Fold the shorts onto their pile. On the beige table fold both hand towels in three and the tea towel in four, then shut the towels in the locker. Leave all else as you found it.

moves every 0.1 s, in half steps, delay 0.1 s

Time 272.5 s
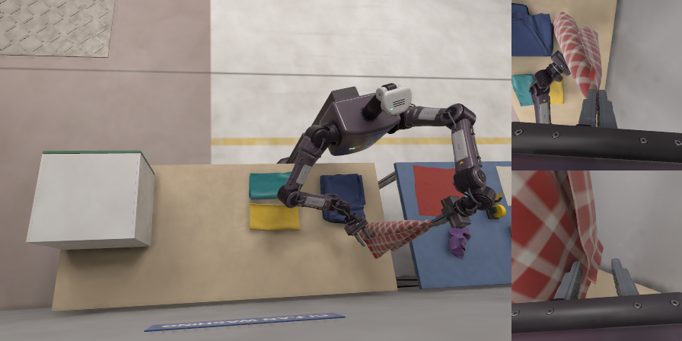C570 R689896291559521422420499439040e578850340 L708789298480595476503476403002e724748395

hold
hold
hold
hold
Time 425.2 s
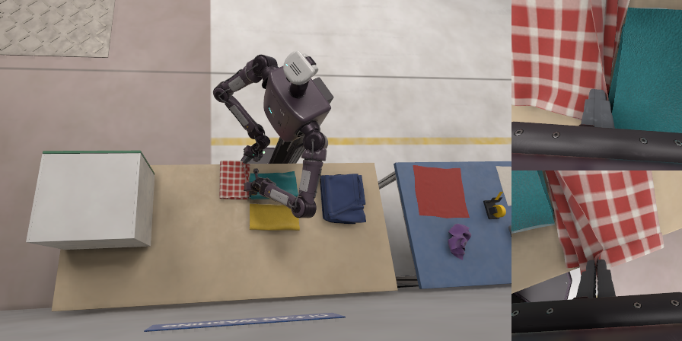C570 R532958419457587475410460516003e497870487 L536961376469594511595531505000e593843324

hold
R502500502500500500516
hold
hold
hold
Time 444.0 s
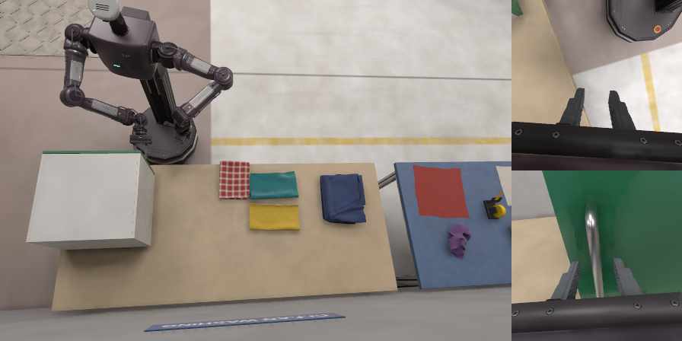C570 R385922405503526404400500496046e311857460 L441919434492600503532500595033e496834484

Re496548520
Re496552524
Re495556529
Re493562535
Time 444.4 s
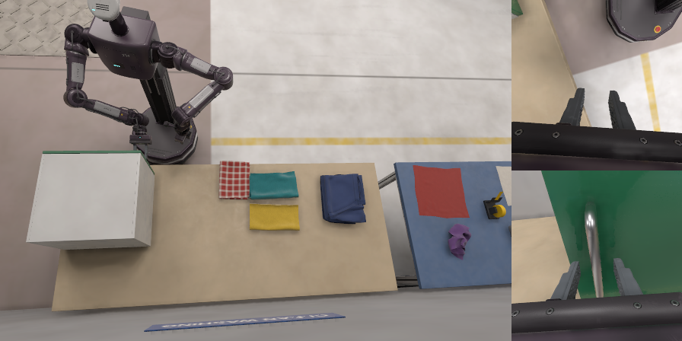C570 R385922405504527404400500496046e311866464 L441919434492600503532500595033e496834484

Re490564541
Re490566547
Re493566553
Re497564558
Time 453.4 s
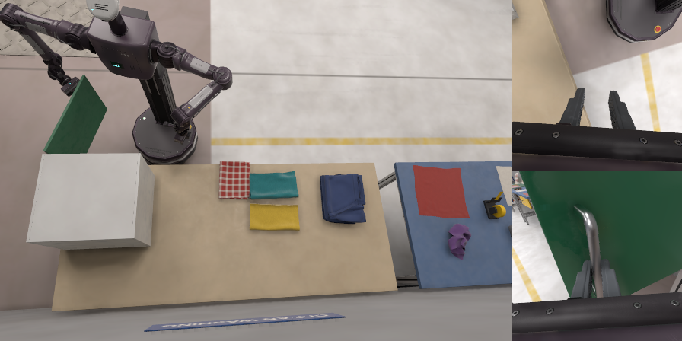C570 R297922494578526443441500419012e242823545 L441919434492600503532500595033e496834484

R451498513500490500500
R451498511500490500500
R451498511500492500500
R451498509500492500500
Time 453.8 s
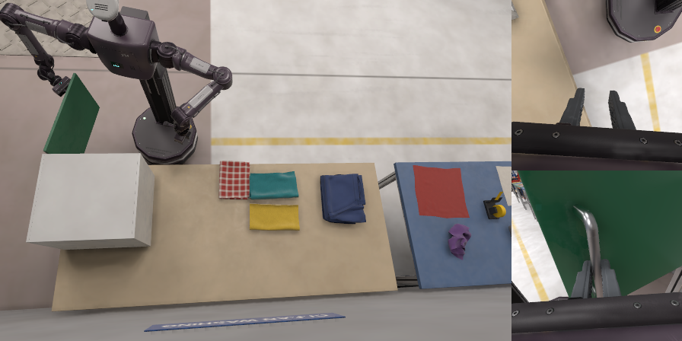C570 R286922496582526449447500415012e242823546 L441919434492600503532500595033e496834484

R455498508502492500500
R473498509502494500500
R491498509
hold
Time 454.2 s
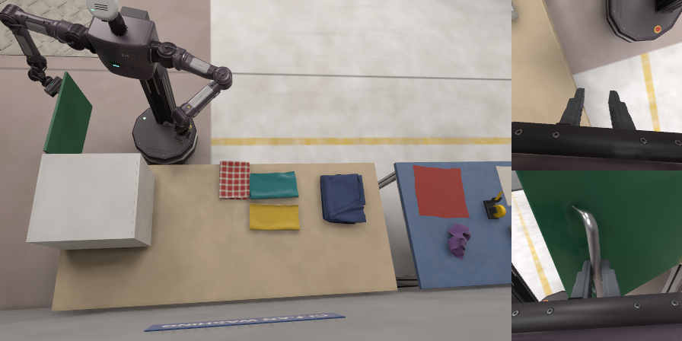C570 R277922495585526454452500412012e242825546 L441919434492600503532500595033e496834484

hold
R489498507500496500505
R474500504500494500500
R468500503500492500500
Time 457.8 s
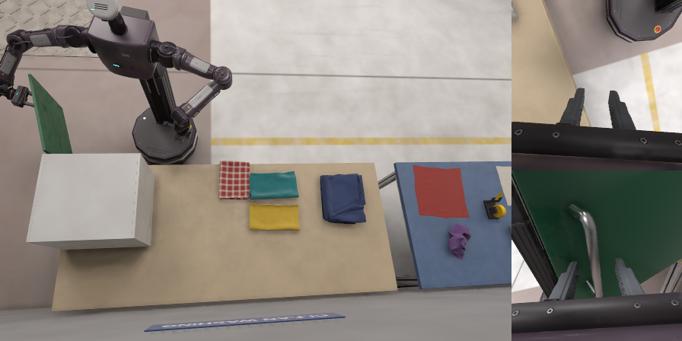C570 R238922486596526487486500401055e242847530 L441919435492600503532500595033e496834484

hold
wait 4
R504498502
R506498501
hold
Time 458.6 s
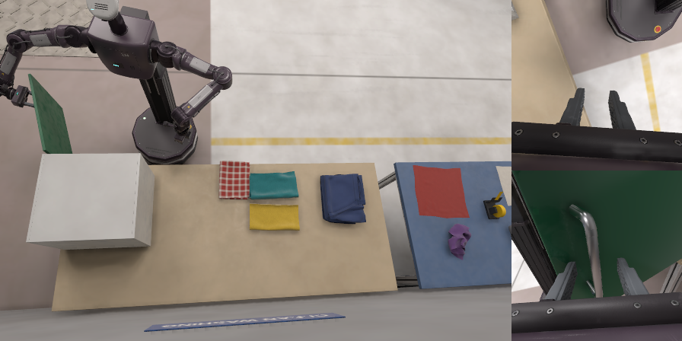C570 R238922486596526487486500401055e241847530 L441919435492600503532500595033e496834484

hold
hold
R486494501500502500500
R472488503500506500500
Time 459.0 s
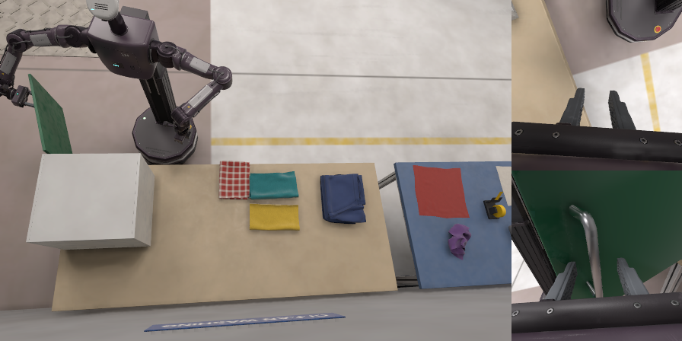C570 R238922486596526487486500401055e241847530 L441919435492600503532500595033e496834484

R471488509500508500500
R473490517500508500500
R474494523500508500500
R475496529500510500500
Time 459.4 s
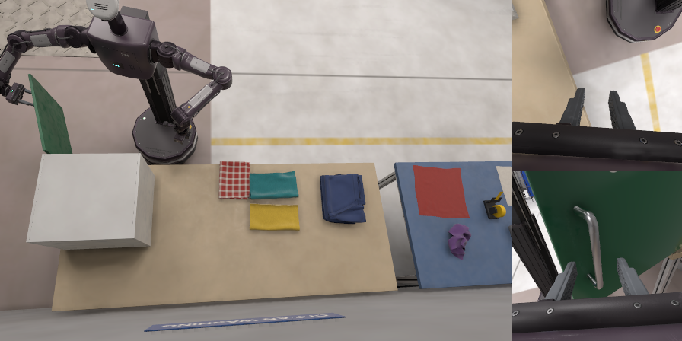C570 R231920488595526481480500402055e242848530 L441919435492600503532500595033e496834484

R476500538500516500500
R475502551500520502500
R480506562500522502500
R484506566500522500500
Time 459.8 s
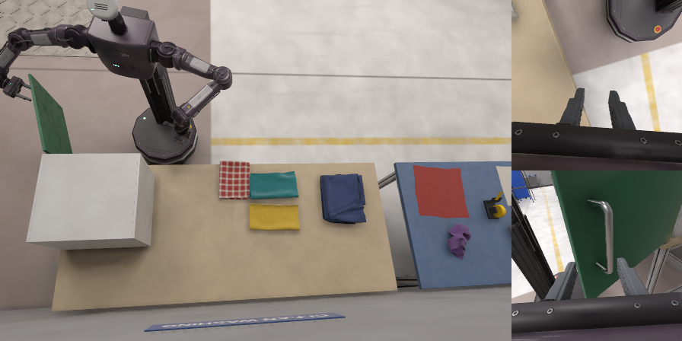C570 R225920497591526469468500405055e242848533 L441919435492600503532500595033e496834484

R492504563500520500500
R497500557500520500495
R505498548500518500500
R508498543500514500500
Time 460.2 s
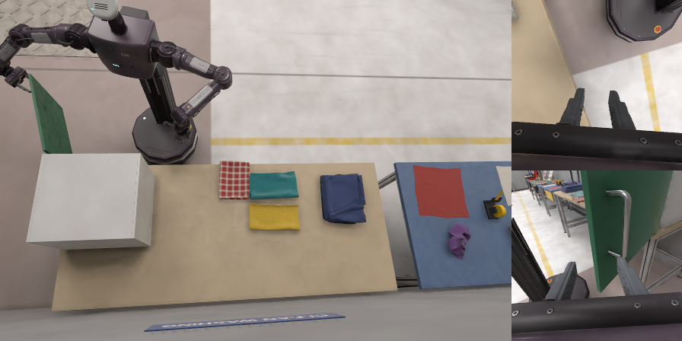C570 R223921510585526455453501412055e242847538 L441919435492600503532500595033e496834484

R510498539500510500500e502494518
R511498535500510500496e502492522
R513500535500510500500e502492520
R513500533500508500500e502494518
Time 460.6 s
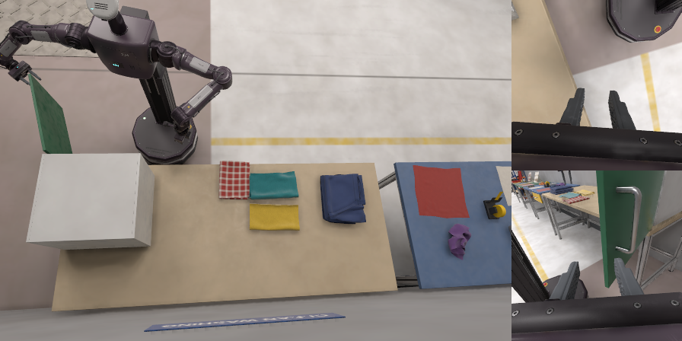C570 R225921518581526447445501416048e242846542 L441919435492600503532500595033e496834484

R515498531500508500496e502492518
R517496531500510500500e502492518
R519498532500510500500e502492518
R519498534500508500500e502490520
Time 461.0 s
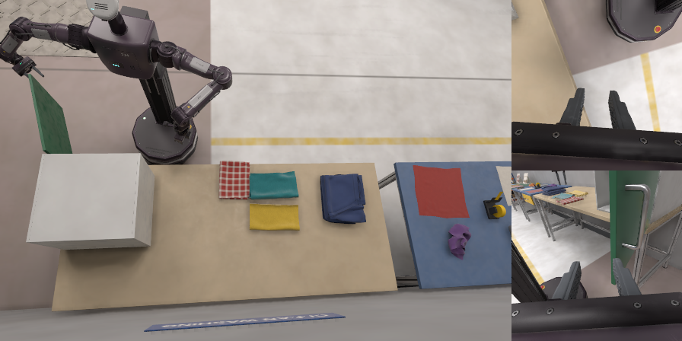C570 R227921524577526441439501421044e242844546 L441919435492600503532500595033e496834484

R517498529500508500500e504494518
R509498515
R504498504
hold
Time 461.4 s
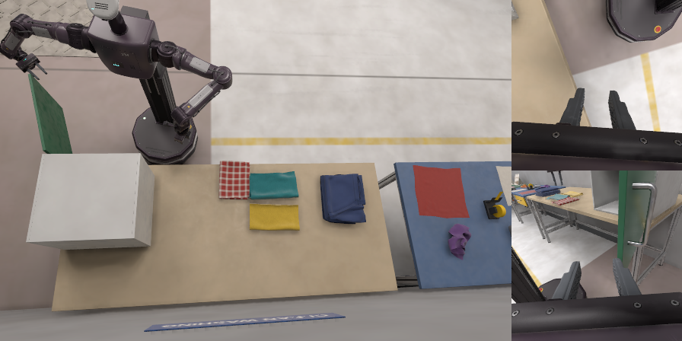C570 R230921529574526438436500424044e243843549 L441919435492600503532500595033e496834484

R502498502
hold
B499505501
B498513503
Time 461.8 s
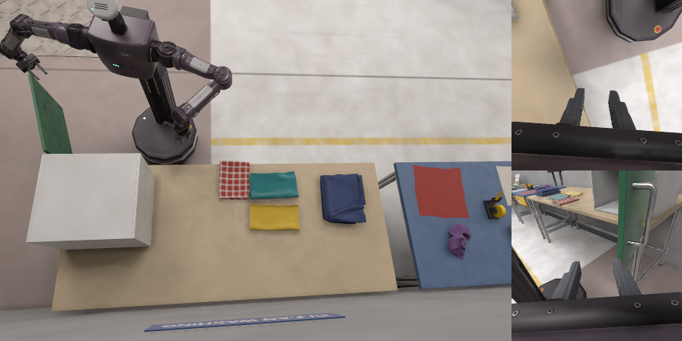C570 R230921529574526438436501423044e243843549 L441919435492600503532500595033e496834484

B497521505
B496528506
B495535507
B495542508
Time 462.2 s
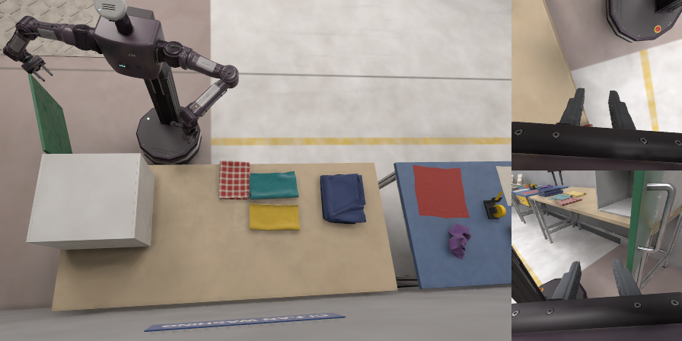C570 R240922526575526439437501422044e251843547 L453919436492600503531500595033e505834486

B494547509
B492552510
B491557512
B491561513
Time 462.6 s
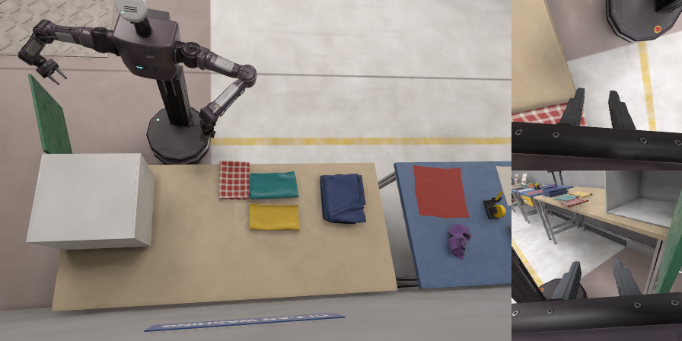C570 R262922522577526442439501421044e272843543 L477919438492600503528500596033e527834489

B491565513
B490567513
B490568514
B490569514
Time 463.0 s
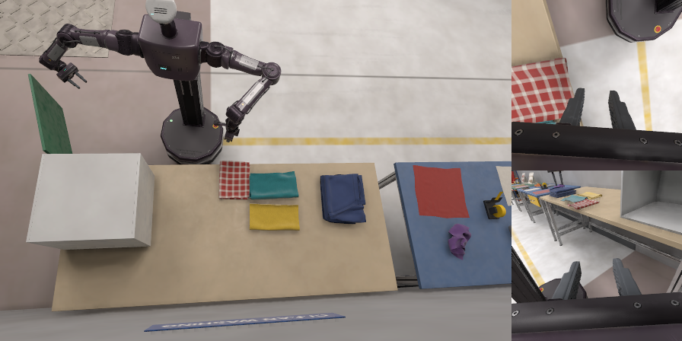C570 R292921517579526445443501418044e300843539 L511919442492600502524500597033e557834495

B490569514
B490568513
B490566513
B491563513
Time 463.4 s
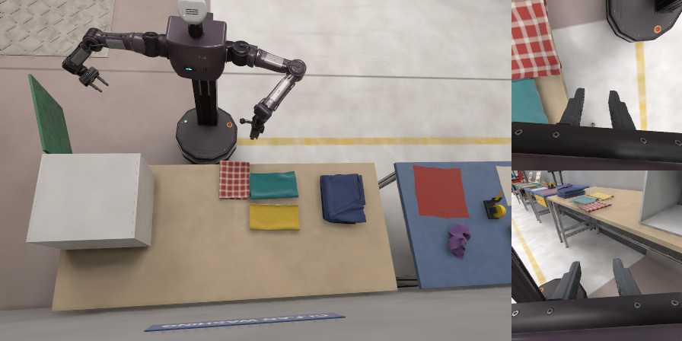C570 R324921514581526448446501416044e331843536 L545919448492600502520500598033e590834503

B491559512
B492556511
B493551510
B493546510
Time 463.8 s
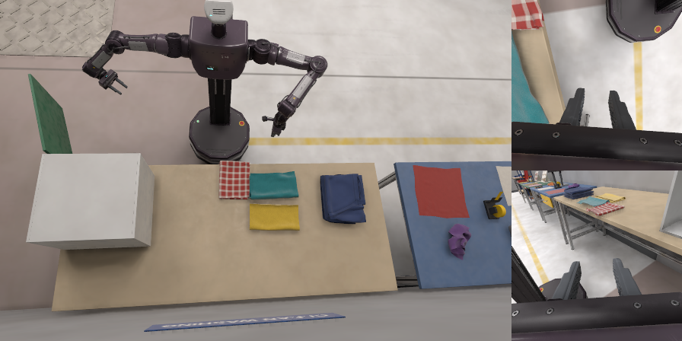C570 R351921512583526451449501414044e358843534 L575919454491600502516500599033e618834510

B494540508
B495533507
B497526505
B498519504
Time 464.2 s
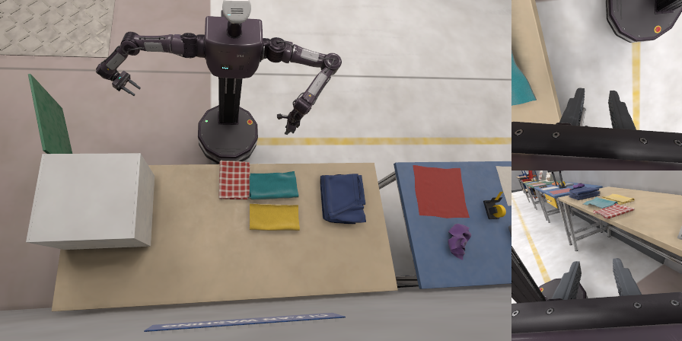C570 R369921511584526453451500413044e376843534 L594919458491600501514500599033e636834516

B498511502
hold
hold
hold
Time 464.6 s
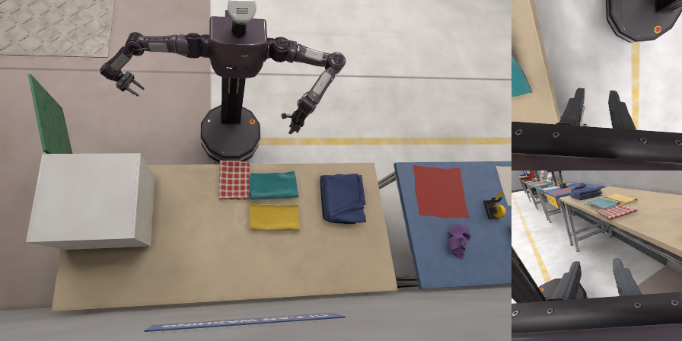C570 R373921511585526453452501412044e382843534 L598919460491600501513500599033e642834518

hold
hold
hold
hold
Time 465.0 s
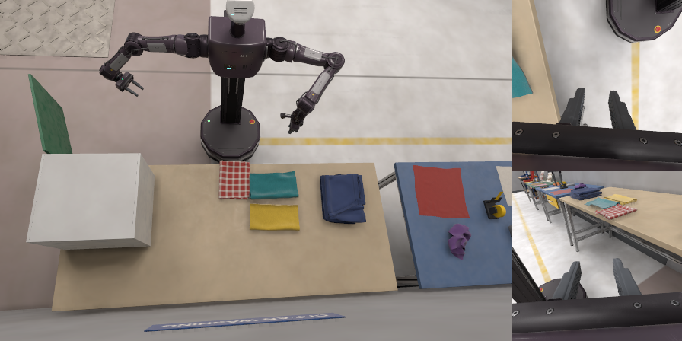C570 R372921511585526453452501412044e381843534 L597919459492600502513500599033e642834518

hold
hold
hold
R506500503498498500500
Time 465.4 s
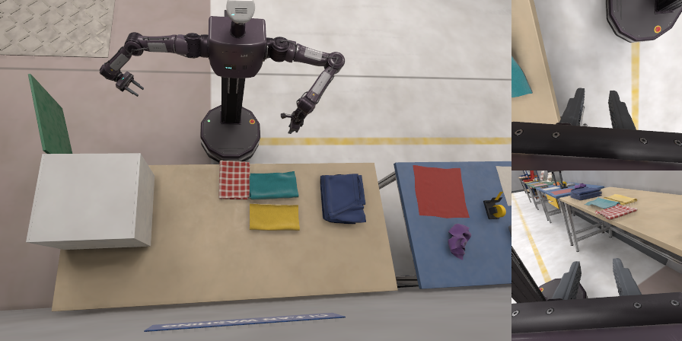C570 R372921511585526453452501412044e382843534 L597919460492600501513500599033e642834518

R515502505494496499500
R527504506490494499500
R539508508484490498500
R551510511478488496500
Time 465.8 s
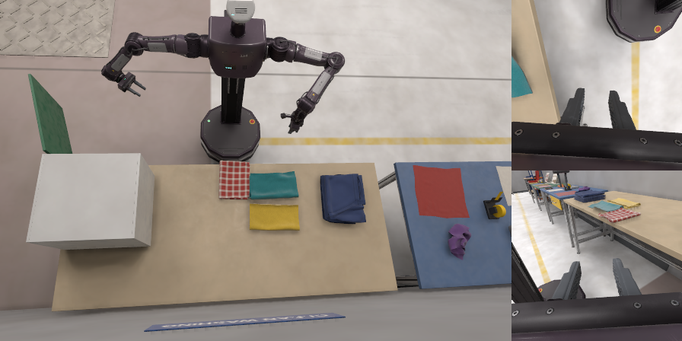C570 R376922512587523455455496411044e382843534 L597919460492600501513500599033e642834518

R566510514469486495500
R578510515463484495500
R588508514457484494500
R598504515451486491500
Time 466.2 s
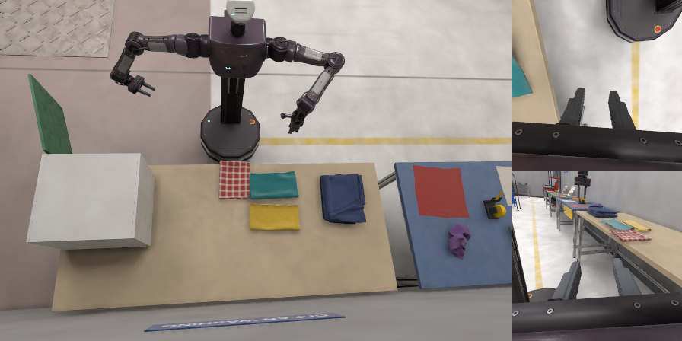C570 R391925515592508462464475410044e382844536 L597919460492600501513500599033e642834518

R608498516445488489500e503512506
R618490515439490488500e502512504
R624480514432494486500e503510508
R630468514426500483500e505516512
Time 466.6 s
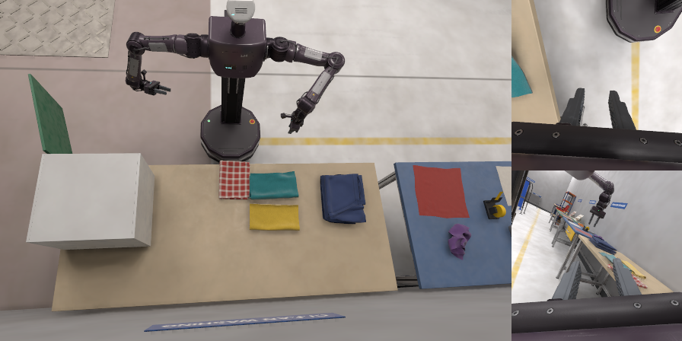C570 R415924518594484471467442426044e382847538 L597919460492600501513500599033e642834518

R635458509422508481500e505516514
R646456498414514484500e507524515
R659462477407522493500
R664468446408532501500
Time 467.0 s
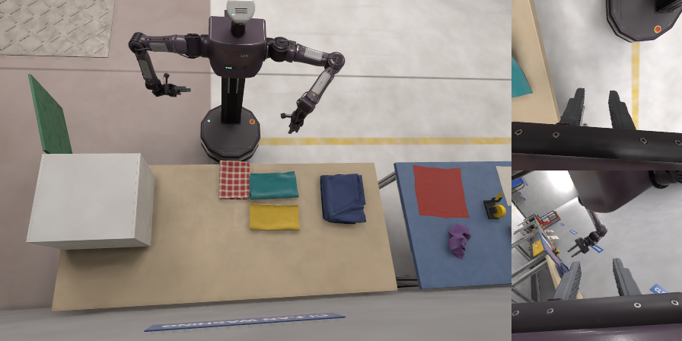C570 R446916518589457483454415476044e384851541 L598919460492600501513500599033e642834518

R657486415425542509500
R637510393457550516500e540578536
R613522379486554517500e550580539
R592518367499558514500e560580537
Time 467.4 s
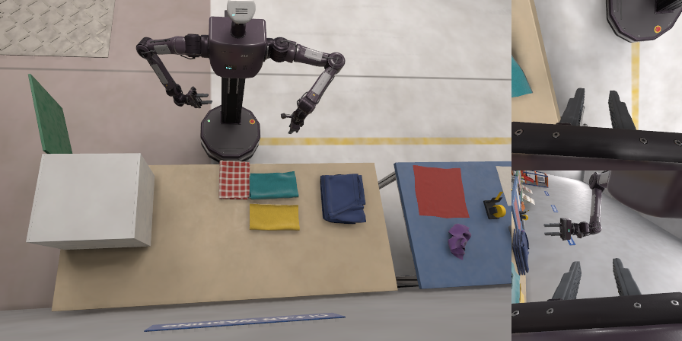C570 R479914499586454476462413531044e390865546 L598919459491600502513500599033e642834518

R573506359507560507500e565580530
R555494356512560503500e570576521
R537486358518558496500e574570515
R519480366521556490500e577564509
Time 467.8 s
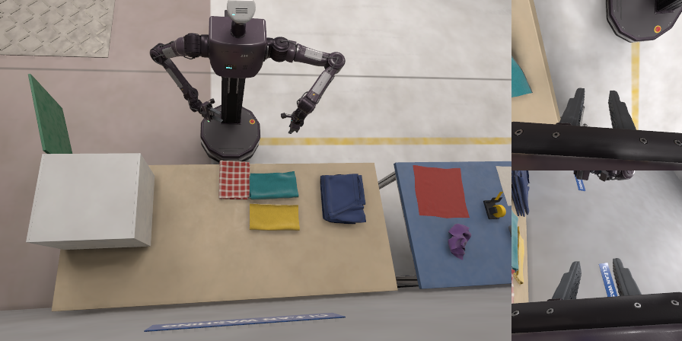C570 R494914468569459440481410539044e403882553 L598919460491600501513500599033e642834518

R503476379525552486500e577558503
R492482394529548483500e574552499
R490500415531544487500e570544495
R494524438532538497500e562532492
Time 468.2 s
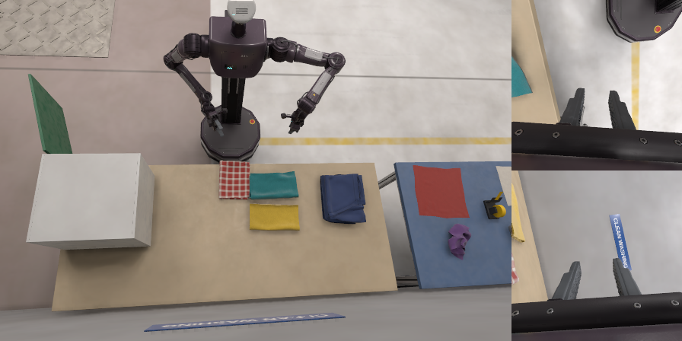C570 R496910443537468413485405529044e420895554 L598919460491600502513500599033e642834518

R498546460533530507500e549524491
R502554474531522511500e542520494
R504550484529518509500e536516495
R507542489525514508500e531512493
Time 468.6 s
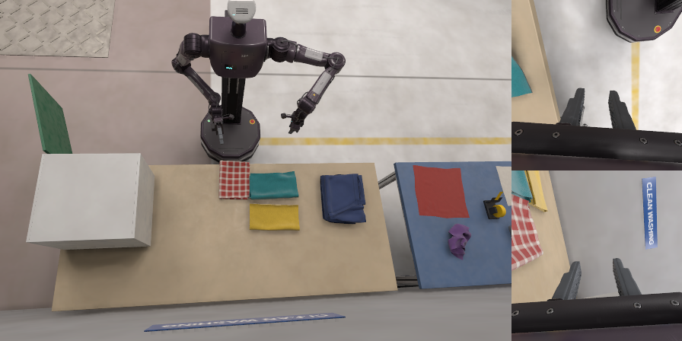C570 R496919434518490402494401509044e431901552 L598919460491600501513500599033e642834519

R505536493523510508500e526510494
R506528497519506506500e520508496
R504518500513506505500e516506497
R502510502508504503500
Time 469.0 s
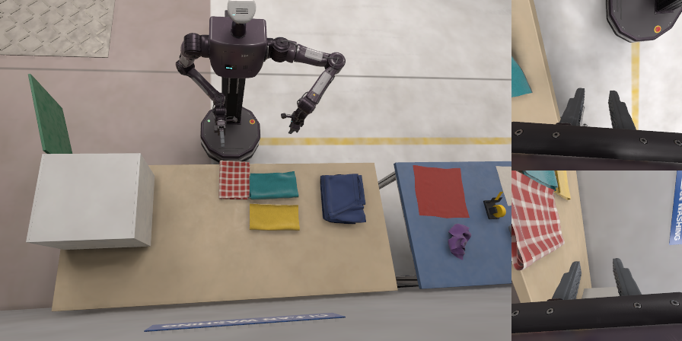C570 R498926432511506401500400494044e436903551 L598919460491600502513500599033e642834518

R500504502
hold
hold
hold
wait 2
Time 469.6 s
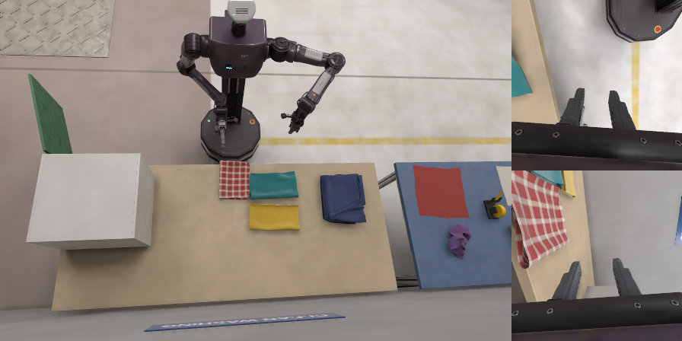C570 R498927432510509401501400491044e438903551 L598919460491600501513500599033e642834518

R496500502
R494500503
hold
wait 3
L494500501
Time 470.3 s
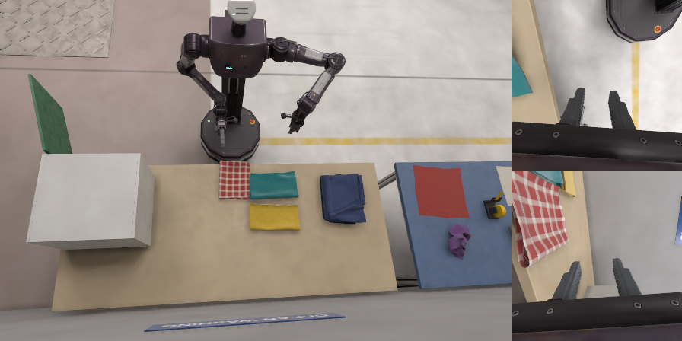C570 R498927432510509401501400491044e438903551 L598919460491600501513500599033e642834518

L488504497498504502500
L479508492497506506500
L471512491497508508500
L461514488495510509500
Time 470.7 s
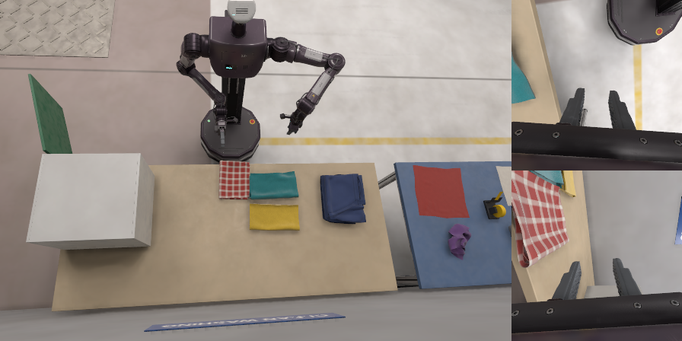C570 R498927432510509401501400491044e438903551 L595921458488599500516502599033e642834518

L452518484493512511500
L442522483493516515500e492518477
L434524482492516517500e492524479
L424524481490516521500e490526475
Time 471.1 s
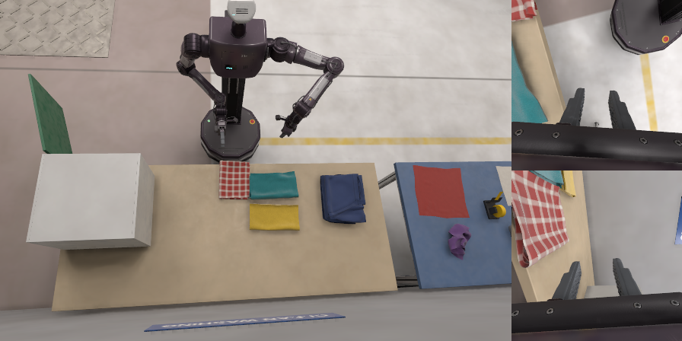C570 R498928432510509401501400491044e438903551 L584925454479598498526508596033e641836513

L414524482490518523500e490528477
L404526485488518525500e488538477
L396526486487516527500e486540477
L390522486485516532500e484544479
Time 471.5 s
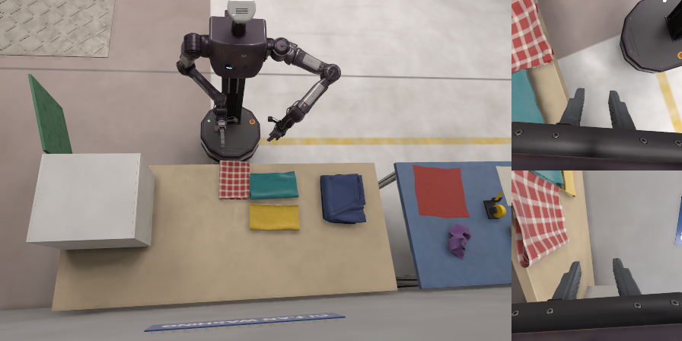C570 R498928432510509401501400491044e438903551 L565931450461592494536521591033e638843508

L384516489483514534500e482548484
L383512493481510536500e481556492
R498498502 L383508495481508538500e477562494
L383502495481504538500e474566498
